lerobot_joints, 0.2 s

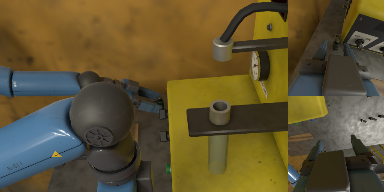R joints 0 49 65 0 -114 0, 683 -216 264, 0 0 -100, 0 -100 0, 94. L joints 7 16 63 1 -20 -1, 710 291 53, 86 10 -51, 12 -99 0, 55. Torso joints 817. Camera 767 -487 738, -9 76 -64, 99 2 -12
{"right_j1.pos": 0.0, "right_j2.pos": 48.9, "right_j3.pos": 65.4, "right_j4.pos": -0.1, "right_j5.pos": -114.3, "right_j6.pos": 0.0, "right_grip.pos": 100, "left_j1.pos": 6.9, "left_j2.pos": 16.2, "left_j3.pos": 62.9, "left_j4.pos": 0.9, "left_j5.pos": -19.5, "left_j6.pos": -0.9, "left_grip.pos": 59, "t1.pos": 817.5}

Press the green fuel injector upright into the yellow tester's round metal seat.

{"right_j1.pos": 0.0, "right_j2.pos": 48.9, "right_j3.pos": 65.5, "right_j4.pos": -0.1, "right_j5.pos": -114.4, "right_j6.pos": 0.0, "right_grip.pos": 100, "left_j1.pos": 6.9, "left_j2.pos": 18.6, "left_j3.pos": 59.3, "left_j4.pos": 1.1, "left_j5.pos": -18.3, "left_j6.pos": -1.1, "left_grip.pos": 59, "t1.pos": 817.5}
